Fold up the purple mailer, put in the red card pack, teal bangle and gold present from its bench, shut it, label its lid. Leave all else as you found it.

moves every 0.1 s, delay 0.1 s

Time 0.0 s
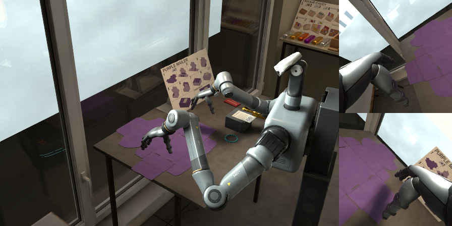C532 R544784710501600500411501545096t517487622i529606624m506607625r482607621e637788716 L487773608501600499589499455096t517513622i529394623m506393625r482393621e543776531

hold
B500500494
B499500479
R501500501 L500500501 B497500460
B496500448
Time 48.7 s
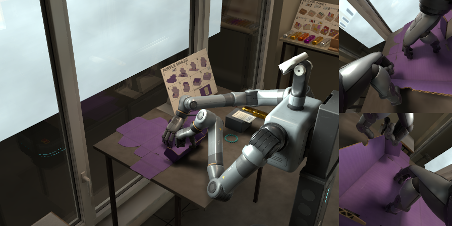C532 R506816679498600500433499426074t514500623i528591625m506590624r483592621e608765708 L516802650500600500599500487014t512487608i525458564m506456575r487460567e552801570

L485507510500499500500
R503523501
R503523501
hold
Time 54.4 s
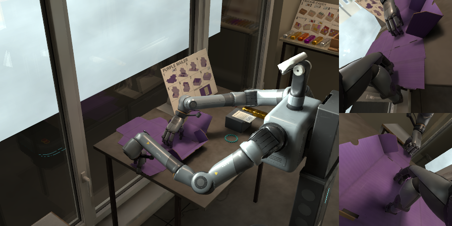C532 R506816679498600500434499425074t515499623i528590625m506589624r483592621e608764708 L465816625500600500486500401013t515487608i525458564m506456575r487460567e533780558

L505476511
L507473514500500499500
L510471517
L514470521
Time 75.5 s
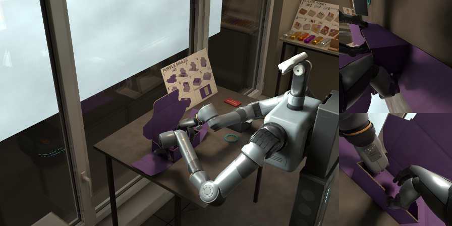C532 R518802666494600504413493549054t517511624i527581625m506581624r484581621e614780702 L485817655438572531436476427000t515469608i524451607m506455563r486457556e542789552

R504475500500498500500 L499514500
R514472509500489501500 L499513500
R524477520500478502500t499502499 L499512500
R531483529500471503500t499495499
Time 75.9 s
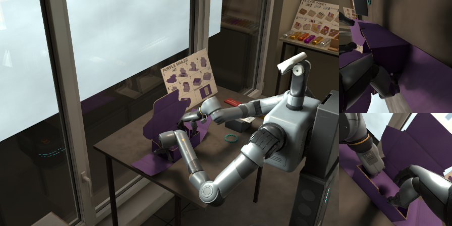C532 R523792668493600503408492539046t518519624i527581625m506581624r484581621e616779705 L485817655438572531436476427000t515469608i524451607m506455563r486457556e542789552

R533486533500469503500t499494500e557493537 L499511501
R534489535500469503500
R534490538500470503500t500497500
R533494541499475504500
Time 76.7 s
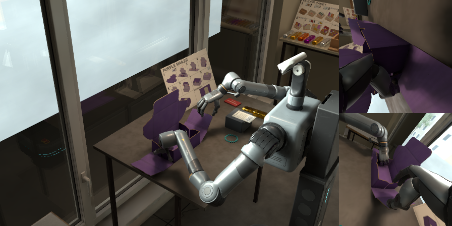C532 R551784701480598493408479467052t517512623i527581625m506581624r484581621e663770726 L485817655438572531436476427000t515469608i524451607m506455563r486457556e542790552

R528509550497489505500
R516524539497490505500
R503538526497492505500
R492539511497494504500
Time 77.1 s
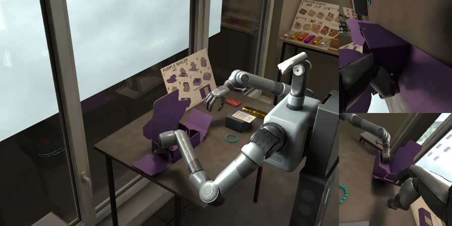C532 R561790719473595486416470454052t517512623i527581625m506581624r484581621e676770723 L485817655438572531436476427000t515469608i524451607m506455563r486457556e542789552

R486531499498495502500
R488517497
R494506499500499500500
hold
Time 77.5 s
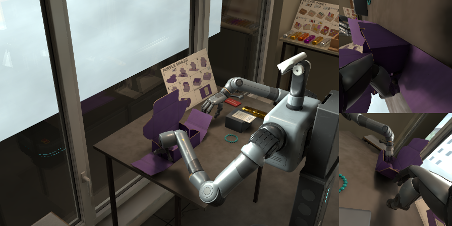C532 R557800719471594482420466450052t517512623i527581625m506581624r484581621e673777721 L485817655438572531436476427000t515469608i524451607m506455563r486457556e543789552

hold
R496497499500499500500
R492492496500498500500 L499510500
R486485490500495499500
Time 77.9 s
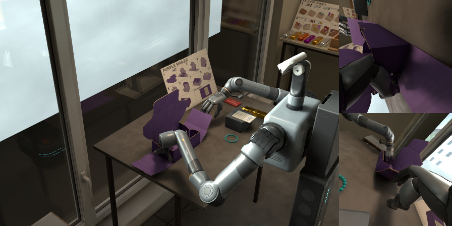C532 R556799718471594482421465449052t517512623i527581625m506581624r484581621e672777721 L485817655438572531436476427000t515469608i524451607m506455563r486457556e542789552

R482480485500493499500 L499509500
R479480482501492498500
R478483481502491497500
R478485481503491496500
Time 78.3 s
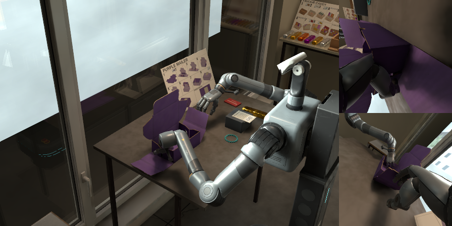C532 R549791712475595480426468441052t517512623i527581625m506581624r484581621e663775724 L485817655438572531436476427000t515468608i524450607m506455563r486457556e542789552

R478487480504491496500
R477491479504491496500
R476494479504491496500
R476497478504493496500
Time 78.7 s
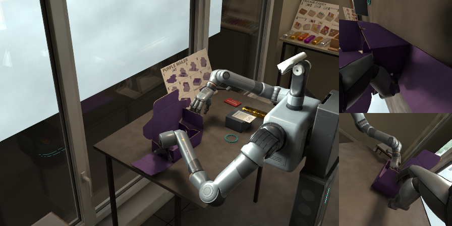C532 R540786703483597482434475429052t517512623i527581625m506581624r484581621e648771725 L485817655438572531436476427000t515468608i524450607m506455563r486457556e543789552

R477500477504496496500
R478503477504499496500
R478507478505500496500m500501501
R480514479505500496500m500502501
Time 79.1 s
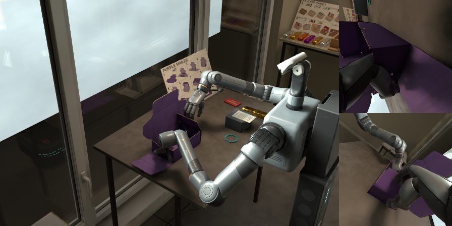C532 R531786693490599487436484425052t517512623i527581625m506580624r484581621e635768723 L485817655438572531436476427000t515468608i524450607m506455563r486457556e542789552

R483521482506500496500
R487527487506500495500
R491530492506500495500m500501500
R496532497507500495500
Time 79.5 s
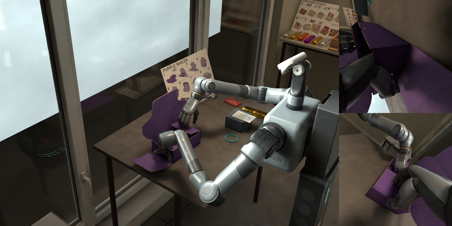C532 R526795686497600496436495424052t517512623i527580624m506580625r484581621e626767720 L485817655438572531436476427000t515468608i524450607m506455563r486457556e542789552

R500533502507500495500
R504532508506500494500m500503500e501501500
R507528512506500494500m500502500
R505517510
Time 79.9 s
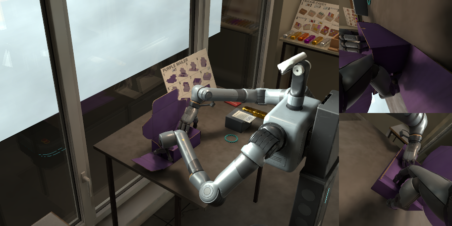C532 R527807687505600505436507424053t517512623i527581624m506583625r484581621e624768718 L485817655438572531436476427000t515468608i524450607m506455563r486457556e543790552

Rm500499500
hold
Ri500498500m500498500
R499502501501500500500t500503500i500499500m500500501r500497500 Lt504486494i499509495m500500501r500500501
R498502501503500504500t500505500m500501500r500495500 Lt505478489i499514490
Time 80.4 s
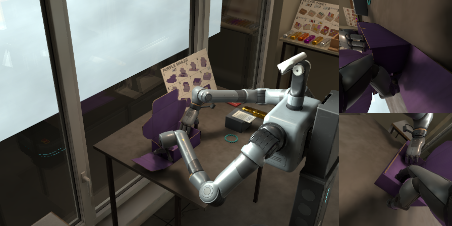C532 R528810689506600507436510424053t517512623i527582624m506582624r484581621e625768719 L485817655438572531436476427000t515468608i524450607m506455563r486457556e543790551

R497502501506500508500i500500501r500495500 L500509500t506474486i499518486
R496503502508500512500t500504500r500500499
R496504502510499515500t500504500r500501500 Lt506474485
R496504502511499516500i500501499 Lm500500499
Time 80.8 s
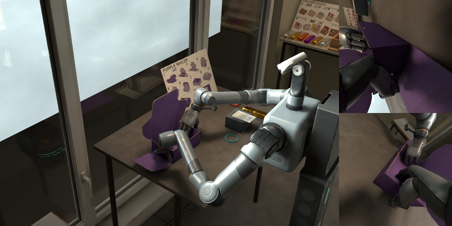C532 R527810689495599515435508424050t517517623i527583625m506583625r485578621e629770720 L485817655438572531436476427000t515468608i524450607m506455564r486457557e543790551

R496504501511499516500t500503500i500502499
R495504501511500516500t500503500
R495504501511499516500
R496504501509499513500t500502500
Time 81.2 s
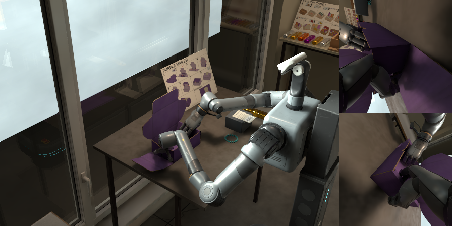C532 R525811690472591530434505425047t517521623i527586624m506583625r485579621e636775720 L485817655438572531436477427000t515468608i524450607m506455563r486457557e543790551

R497504501507500510500t500502500
R498503501504500505500t500502500
Rt500502500
hold
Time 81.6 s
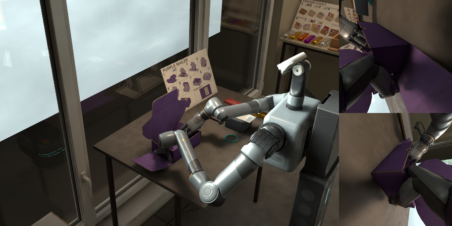C532 R523812691458582539434502425045t517523623i527586624m506583625r485579621e641779719 L485817655438572531436477427000t515468608i524450607m506455563r486457557e543790551

R499502501500500500500t500502500
hold
hold
Rt500502500
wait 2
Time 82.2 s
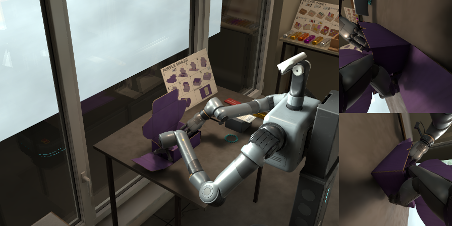C532 R523812691458582539434502425042t517526623i527586624m506583625r485579621e641779719 L485817655438572531436477427000t515468608i524450607m506455563r486457557e543790551

R499501502t500501500
R500502503t500501500
R501502504
R501502504t499501500
R501502503
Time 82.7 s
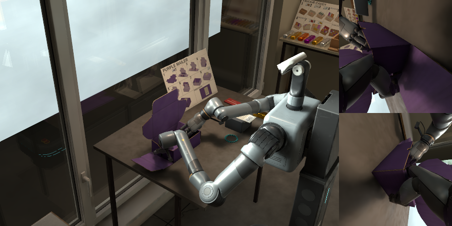C532 R524812691458582539434502425041t517528623i527586624m506583625r485579621e642779719 L485817655438572531436477427000t515468608i524450607m506455563r486457557e543790551

R501502503t500501500
R501502504i500496501m500499500r500499500
R501501504t501513496i499489500m500495499r500497499
R501501504t503526490i498480498m500491498r500495499
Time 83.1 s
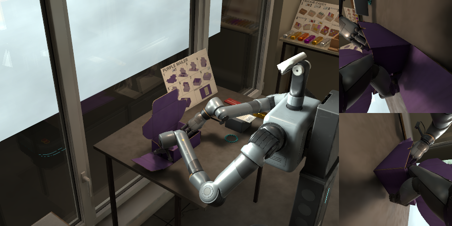C532 R525812692458582539434502425040t517528623i527587624m506583625r485579621e643779720 L485817655438572531436477427000t515468608i524450607m506455563r486457557e543790551

R501502503t504533484i498476496m500489497
Rt503523489m500492499r500501500
Rt503518492i499488497m500492499r500496500
Rt503519490i499489497m500494499r500495500
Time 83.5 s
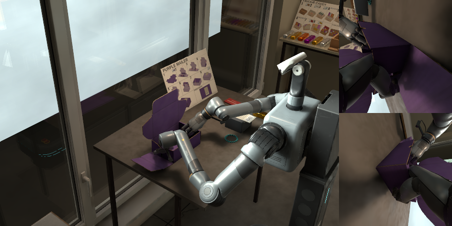C532 R526813694459582540434503425007t518547617i526568623m506572622r485575620e644778720 L485817655438572531436477427000t515468608i524450607m506455563r486457557e543790551

hold
Rt504523488i499486496m500494499r500495499
Rm500493499r500496499
Rr500496499
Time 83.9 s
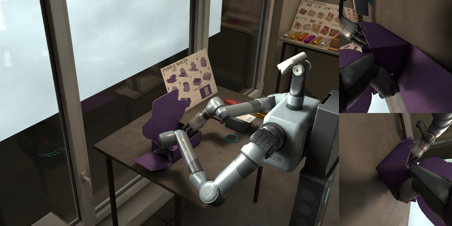C532 R526813694459582540433503425004t518548618i525568623m506569622r485570620e644778720 L485817655438572531436477427000t515468608i524450607m506455563r486457557e543790551

Rt504524487i499485496m500492498r500497500
hold
Rr500497500
Rr500496499
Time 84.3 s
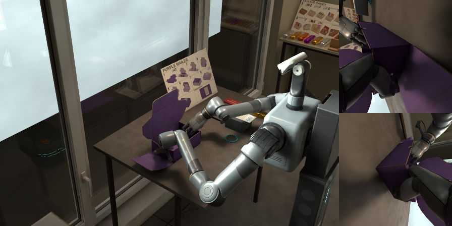C532 R526812694459582540434503425004t517548619i525568624m506568623r485569621e644778720 L485817655438572531436477427000t515468608i524450607m506455563r486457557e543790551

hold
Rr500496499
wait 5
R497503499t503518491i499489497m500494498
R498506500t502513494i500493498m500496498r500498500
R499508500t502509496i500495499m500497499
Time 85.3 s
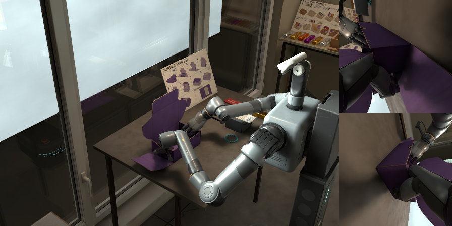C532 R526812694458582540434503425004t517547619i525567624m506568623r486568620e644778720 L485817655438572531436477427000t515468608i524450607m506455563r486457557e543790551

R499511501t501507497i500497499m500498499r500499500
R499514501t501505499i500498500 Li499519485r500500499
R499515501t501504499i500499500m500499500
R500516502t502506498
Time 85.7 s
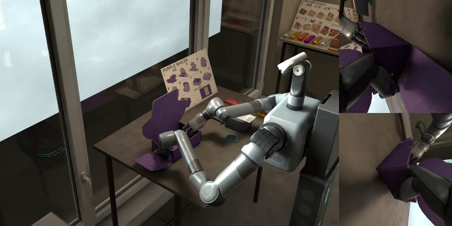C532 R526813694458582539434502425006t517545620i525567624m506568623r486568621e644779720 L485817655438572531436477427000t515468608i524450607m506455563r486457557e543790552

R500516502i500497499m500499501r500498500 L499509500
R500516502t502506498
hold
Ri500498500
R500516503
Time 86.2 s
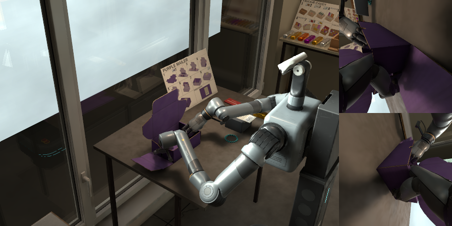C532 R526814694459582539434502425006t516544621i525567624m506567624r486567621e644779720 L485817655438572532436477427000t515468608i524450607m506455563r486457556e543790552

Rt502506498r500498500
R500517503t502508497i500497499
R500518504m500498499
R501520504t502509497r500498499
R501521504m500498500
R501521505
R501522505
hold
Rr500499500
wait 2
R501519505t503506498i500499500m500499500
R502515505t502504499i500500501m500501500
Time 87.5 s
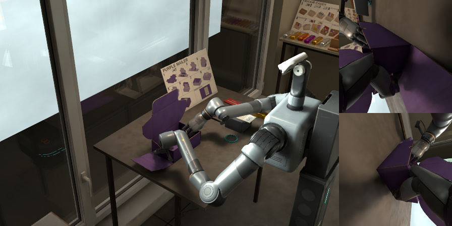C532 R526814693459583538434501425006t516544621i525566623m506567624r486567621e644779720 L485817655438572532436477427000t515468608i524450607m506455563r486457556e543790552

R502512506t502502500i500501501
R502510506r500499500
Rm500499500
R501509505t501501500
